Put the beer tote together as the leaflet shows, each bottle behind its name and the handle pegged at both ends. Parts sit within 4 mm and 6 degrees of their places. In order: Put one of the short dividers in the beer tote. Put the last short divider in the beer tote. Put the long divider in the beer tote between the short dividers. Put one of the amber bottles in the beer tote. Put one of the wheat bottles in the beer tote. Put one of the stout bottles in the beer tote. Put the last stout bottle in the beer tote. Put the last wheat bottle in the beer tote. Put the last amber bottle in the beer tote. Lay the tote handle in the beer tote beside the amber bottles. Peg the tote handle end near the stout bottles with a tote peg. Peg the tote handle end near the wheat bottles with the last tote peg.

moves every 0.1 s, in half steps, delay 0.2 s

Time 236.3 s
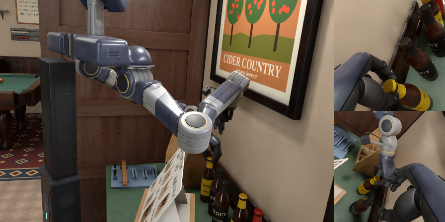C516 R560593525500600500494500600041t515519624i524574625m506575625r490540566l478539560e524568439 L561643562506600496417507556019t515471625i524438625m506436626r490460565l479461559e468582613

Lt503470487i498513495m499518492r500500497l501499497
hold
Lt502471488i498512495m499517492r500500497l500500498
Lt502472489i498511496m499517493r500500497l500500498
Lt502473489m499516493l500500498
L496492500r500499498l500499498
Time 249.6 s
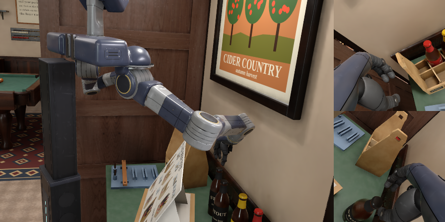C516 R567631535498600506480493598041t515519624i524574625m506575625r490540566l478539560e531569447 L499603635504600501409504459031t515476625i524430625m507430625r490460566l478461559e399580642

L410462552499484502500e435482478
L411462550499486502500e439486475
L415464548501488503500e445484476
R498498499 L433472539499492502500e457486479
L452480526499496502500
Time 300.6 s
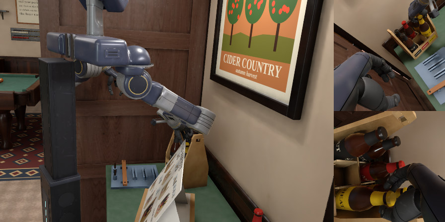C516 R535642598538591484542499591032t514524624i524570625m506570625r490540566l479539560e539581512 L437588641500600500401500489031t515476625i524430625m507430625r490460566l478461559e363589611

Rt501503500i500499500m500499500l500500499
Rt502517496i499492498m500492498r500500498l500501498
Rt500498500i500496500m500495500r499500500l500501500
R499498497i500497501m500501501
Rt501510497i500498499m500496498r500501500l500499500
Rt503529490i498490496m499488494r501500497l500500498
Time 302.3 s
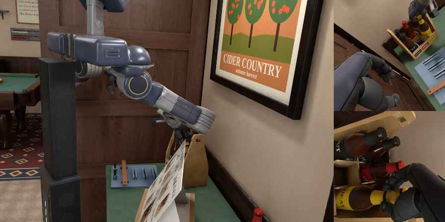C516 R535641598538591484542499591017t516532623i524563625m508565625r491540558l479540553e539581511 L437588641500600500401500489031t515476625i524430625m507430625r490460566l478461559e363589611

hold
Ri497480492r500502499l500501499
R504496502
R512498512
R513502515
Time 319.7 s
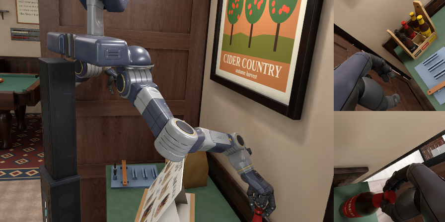C516 R587642461496599485583495445017t516532623i523562624m506565625r490543556l478542551e511571431 L437588641500600500401500489031t515476625i524430625m507430625r490460566l478461559e363589611

R478470541500486500500i497484494
R468470567500480500500e509488500
R459474585500474500500t503534482i498487495m504476487e515492505
R457476595500472500500e521498512
R459476598500470500500e529500518
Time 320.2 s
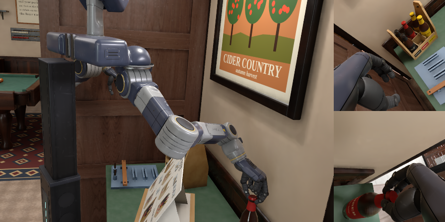C516 R582635472498599485589494455012t516535622i523558623m500565625r490543556l478542551e512569431 L437588640500600500401500489031t515476625i524430625m507430625r490460566l478461559e363589611

R463478600500470500500t502533483i497488495m500473486e538500527
R466478599500472500500e543504534
R469478601502472501500t504532484i497491496m499474487e549504541
R473480602502472501500t505530485i497492497m498476488e554504550
R477478602500474500500t505529486i497494497m500475487e554504557
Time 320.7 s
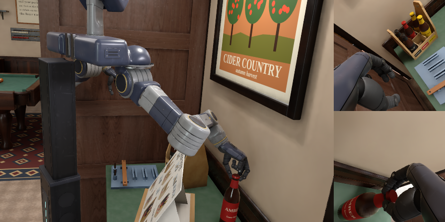C516 R573630500503599485598494481012t512535622i525556623m507568626r490543556l478542551e520569437 L437588641500600500401500489031t515476625i524430625m507430625r490460566l478461559e363588611

R477476602500474500500i497493497m503474486e552504563
R476476601500472500500e550502566
R475474599500472500500e547498567
R471472597500472500500t506533484i498489496m496470485e543494567
R462470593502470501500e535494566
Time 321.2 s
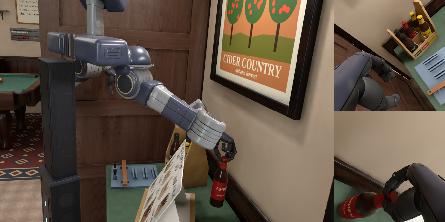C516 R567625528507599486600494508012t513535622i523557623m508567626r490543556l478542551e535570453 L437588641500600500401500489031t515476625i524430625m507430625r490460566l478461559e363589611

R449468587502468501500t506534483i499488496e530492563
R435466575500466500500t506534483i499490496e526490557
R421466562500464500500t505532485i499493497m497473486e520488550
R411468550500464500500t504529487i498495498m497476488e517490548
R406470543502466501500t504527489i499496499m497478489e514494549
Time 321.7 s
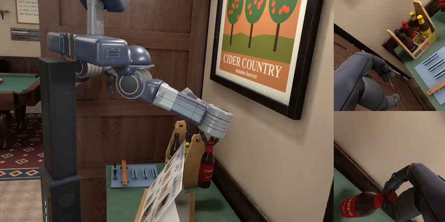C516 R554617552510599488593495537012t514534623i523555623m508566626r490543556l478542551e544568471 L437588641500600500401500489031t515476625i524430625m507430625r490460566l478461559e363589611

R406476543502466501500t503525490i499497499m500476488e511498556
R408484549500466500500t499521491m504475487e509500569
R414494558500466500500t496518493m500479490e504504580
R422508569500468500500t498487505i501505502m500509506r500497510l501497509e501502585
R433516579499470502500m501513508e495506584
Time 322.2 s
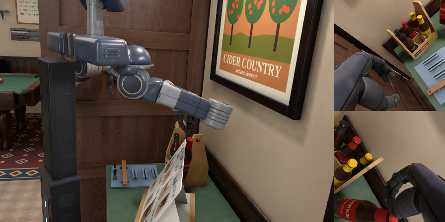C516 R529611567514599493575494565000t517547619i523556623m505548618r490543556l478542551e547567487 L437588641500600500401500489031t515476625i524430625m507430625r490460566l478461559e363588611

R444518584501470503500e486506580
R454520587502472501500l500500502e486504571
R465522585502474501500e482502565
R475520579502478501500e483502554
R482518569502482501500e484502543
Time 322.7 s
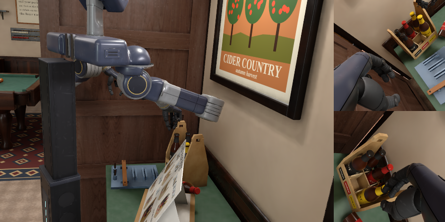C516 R513616590515599496554495584011t515534624i524560625m506559625r490540566l479539560e545568510 L437588641500600500401500489031t515476625i524430625m507430625r490460566l478461559e363589611

R492516554502486501500e487502531
R501512536502492501500
R504504520503496499500
R505500507
hold
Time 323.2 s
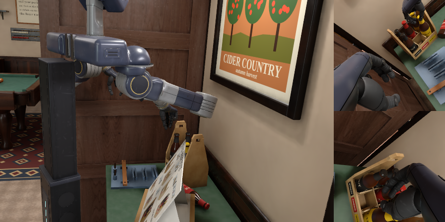C516 R510621606515599498543496590012t515533624i524560625m506559625r490540566l479539560e541568521 L437588641500600500401500489031t515476625i524430625m507430625r490460566l478461559e363589611

hold
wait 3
R500500496
R501500494
hold
hold
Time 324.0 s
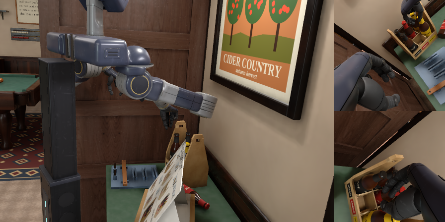C516 R510621607515599499542495591012t515533624i524560625m506559625r490540566l479539560e541569521 L437588641500600500401500489031t515476625i524430625m507430625r490460566l478461559e363589611

hold
R519510469500502504500t500492500i500509500m501509500
R538522440500504509500t500487500i500513500m501514500e521512428
R550528420500508513500e523514402
R555530409499514520500e515518385
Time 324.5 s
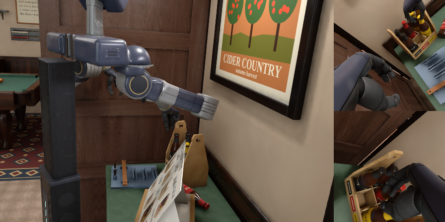C516 R513623603513599499543496590020t515530624i524565625m506564625r490540566l479539560e542570518 L436588641500600500401500489031t515476625i524430625m507430625r490460566l478461559e363589611

R552526401499518526500e506516376
R547520398498520528500e496508374
R544516399497520530500e487502374
R547518403499520530500e478494380
R559532420499520530500e474496403
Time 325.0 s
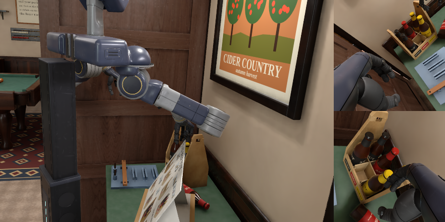C516 R526630577491600498556507582038t515520624i524573625m507573625r490540566l479539560e545573486 L437588641500600500401500489031t515476625i524430625m507430625r490460566l478461559e363589611

R572546437499520530500
R579560447496522531500
R579566451496522531500
R574568449499520530500
R567568444500520529500
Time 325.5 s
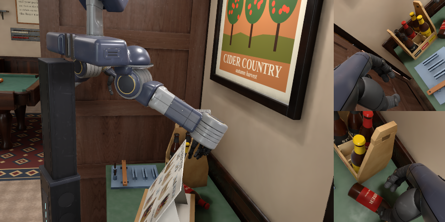C516 R543642558462592501566527570038t515520624i524573625m507573625r490540566l479539560e538574462 L437588641500600500401500489031t515476625i524430625m507430625r490460566l478461559e363589611

R560568436499520526500
R553564432499516521500e483526498
R542552445500510513500e491518505
R531538464
R515520483
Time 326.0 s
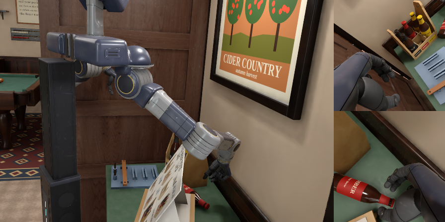C516 R560660542441580508568545558038t515520624i524573625m507573625r490540566l479539560e533582460 L437588641500600500401500489031t515476625i524430625m507430625r490460566l478461559e363589611

R504504495498500499500
R498500499
hold
hold
hold
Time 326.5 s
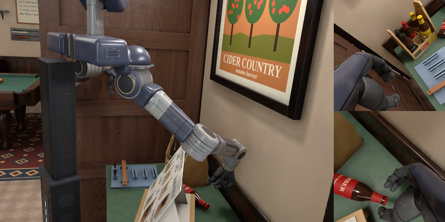C516 R563664539440579508568546557038t515520624i524573625m507573625r490540566l479539560e532584461 L437588641500600500401500489031t515476625i524430625m507430625r490460566l478461559e363589611

R498498499
R499498502
hold
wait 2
Re507490499
Re520470501
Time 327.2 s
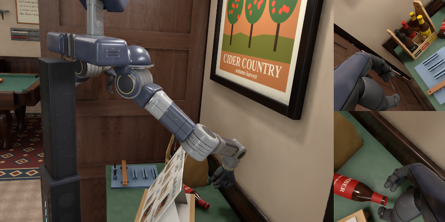C516 R563664540440580508568546557038t515520624i524573625m507573625r490540566l479539560e532584461 L437588641500600500401500489031t515476625i524430625m507430625r490460566l478461559e363589611

R498498499e529456505
Re530452508
Re530454512
Re526458515
hold
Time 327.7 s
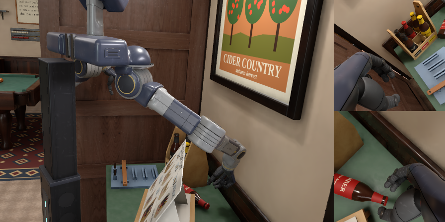C516 R563664540440580508568546557038t515520624i524573625m507573625r490540566l479539560e537576462 L437588641500600500401500489031t515476625i524430625m507430625r490460566l478461559e363589611

hold
hold
hold
R496524498
R494550499e493534519
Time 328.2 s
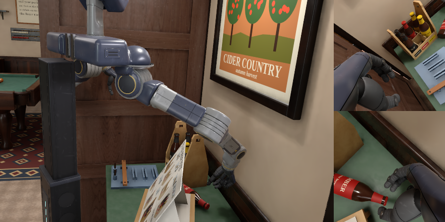C516 R563664540440580509568546557038t515520624i524573625m507573625r490540566l479539560e541570463 L437588641500600500401500489031t515476625i524430625m507430625r490460566l478461559e363589611

R494560499e492540525
R496558500e491540524
R494550499e490536522
R494540499e490530517
R492534498e491524514
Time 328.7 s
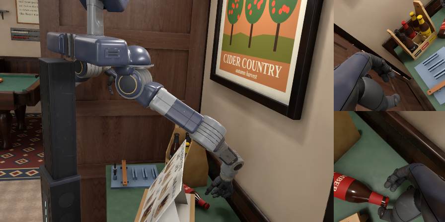C516 R562677540440579508568546557038t515520624i524573625m507573625r490540566l479539560e539578468 L437588641500600500401500489031t515476625i524430625m507430625r490460566l478461559e363589611

R487532500
R484528501
R484526501
R482526500
R482522500
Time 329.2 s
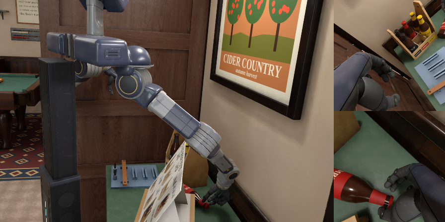C516 R559686540440579509568546557038t515520624i524573625m507573625r490540566l479539560e536585471 L437588641500600500401500489031t515476625i524430625m507430625r490460566l478461559e363589611

R488512501
hold
hold
Rt500505500i500496500m500496500
Rt500512500i500489500m500489500
Rt500512500i500488500m500489500
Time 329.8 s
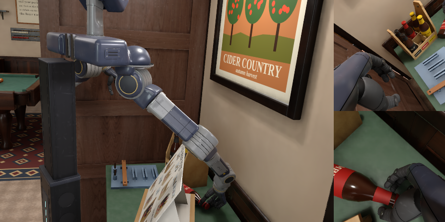C516 R556690541440580508568546557038t515520624i524573625m507573625r490540566l479539560e534588472 L437588641500600500401500489031t515476625i524430625m507430625r490460566l478461559e363589611

Rt500504499i500498499m499498499
Rt502517494i499493497m499494497r500500498l500500498
Rt504534485i498485494m499487493r500500497
Rt505541479i497478492m499481491l501500497
R498498499t505538480r500500497
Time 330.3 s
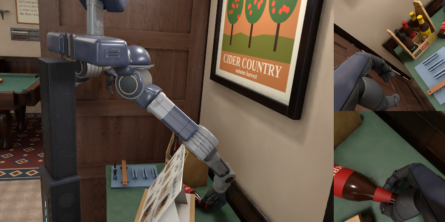C516 R556690541440580508568546557020t515531624i524566625m506565624r490540565l479539559e534588472 L437588641500600500401500489031t515476625i524430625m507430625r490460566l478461559e363589611

Rt505539480i496477491m499480491r500500497l501501497
hold
Rt505538480i497476491r500500497l500500498
R498496499498498499500l500500498
R502480505492496494500r500501497l500500498
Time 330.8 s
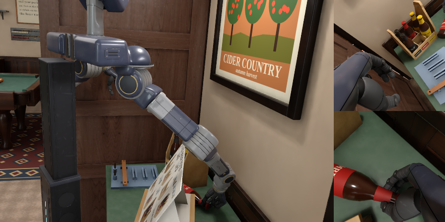C516 R556690541440580509568545557018t515532623i523566625m506565624r490540560l479540555e534588472 L437588641500600500401500489031t515476625i524430625m507430625r490460566l478461559e363589611

R503462512486492487500e542442514
R503450517482490482500i495477491l500501498e550426522
R505444518480490482500e541432526
R507442519479490479500r499501499e530444526
R507440517477490478500e525448530
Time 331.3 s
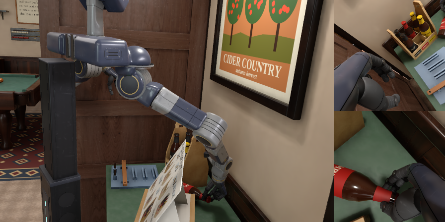C516 R558682543449586496570545556018t516532623i525565625m506564624r490541557l479540552e541578475 L437588641500600500401500489031t515476625i524430625m507430625r490460566l478461559e363589611

R507442512477490478500e523450531
R507444508476492475500r500502499l500501500e517458528
R504444502476496475500
R504444497477500473500
R505450494477500473500
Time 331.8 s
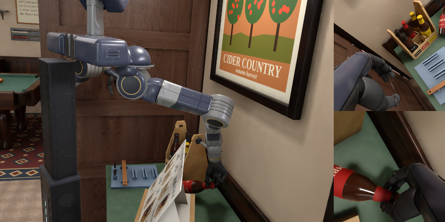C516 R561667546470591473575540553018t515532623i524565625m506564624r490543556l478541551e548563482 L437588641500600500401500489031t515476625i524430625m507430625r490460566l478461559e363589611

R503456493476500475500
R503460493476500475500e503482539
R505464494478500476500e500496531
R503472495483500481500e500500529
R500482496488500488500
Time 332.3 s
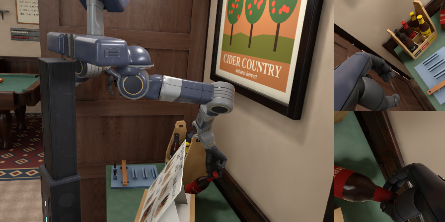C516 R563655544492588453584531544018t515532623i524565625m506564624r490543556l478542551e551554492 L437588641500600500401500489031t515476625i524430625m507430625r490460566l478461559e363589611

R500490496494500495500
hold
hold
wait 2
R499488497497500492500
R500480496492502485500
